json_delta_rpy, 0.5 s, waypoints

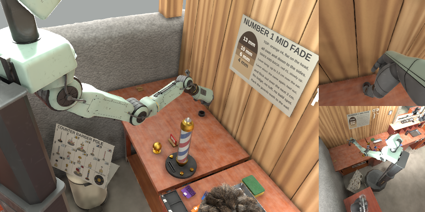R 869 -216 889, 43 18 -88, 39 -92 0, 35, tips 20 19 149, 19 94 150, 8 53 89, -13 48 80. Base. Camera -323 -575 1836, 68 37 -64, 51 -86 5

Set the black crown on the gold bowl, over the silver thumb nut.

{"arm": {"position": {"x": 3.8, "y": -2.0, "z": -80.0}, "thumb": {"thumb_x": 0.1, "thumb_y": 0.5, "thumb_z": 0.2}, "index": {"index_x": -0.1, "index_y": 0.2, "index_z": 0.0}, "middle": {"middle_x": 0.0, "middle_y": 0.0, "middle_z": 0.4}, "ring": {"ring_x": 0.0, "ring_y": -0.1, "ring_z": 0.4}}}
